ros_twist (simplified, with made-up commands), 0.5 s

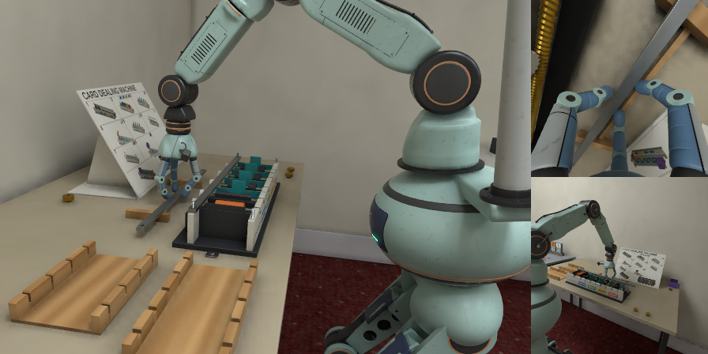R 539 -86 34, 0 0 -100, 100 0 0, 40, tips 0 -19 146, 28 16 147, -28 16 147. Base. Camera 222 853 368, 10 -96 -28, -99 -12 7

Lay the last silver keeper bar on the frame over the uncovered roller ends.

twist: {linear: {x: 0.000, y: 0.000, z: -0.006}, angular: {x: 0.00, y: 0.00, z: 0.00}}
gripper: {position: 0.036}
thumb: {thumb_x: 0.000, thumb_y: 0.010, thumb_z: 0.000}
index: {index_x: 0.000, index_y: 0.000, index_z: 0.000}
middle: {middle_x: 0.000, middle_y: 0.000, middle_z: 0.000}
cmd_vel: {linear: {x: 0.000, y: 0.000}, angular: {z: 0.000}}
